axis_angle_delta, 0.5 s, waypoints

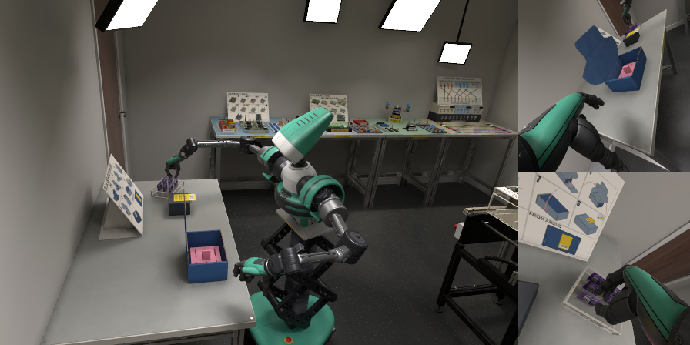R 512 -572 975, 1 0 -100, 82 -57 1, 14, tips 15 33 124, 23 61 126, 6 61 125, -10 40 66, -22 39 59. L 491 458 1023, 9 -18 -98, -48 85 -20, 96, tips 15 12 123, 23 -106 124, 6 -106 125, -10 -40 66, -21 -39 60. Base. Camera 934 1327 1845, -42 -82 -40, -90 43 7

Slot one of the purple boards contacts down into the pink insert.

right position: -0.9 0.1 -1.6; rotation: 0.72 0.68 0.16 0.4; gripper: 1.4; thumb: 0.0 0.0 0.0; middle: 0.0 0.0 0.0; ring: 0.0 0.0 0.0; little: 0.0 0.0 0.0
left position: 0.1 0.0 0.0; thumb: 0.0 0.0 0.0; index: 0.0 0.0 0.0; middle: 0.0 0.0 0.0; ring: 0.0 0.0 0.0; little: 0.1 0.0 0.0
base: 0.0 0.0 0.0
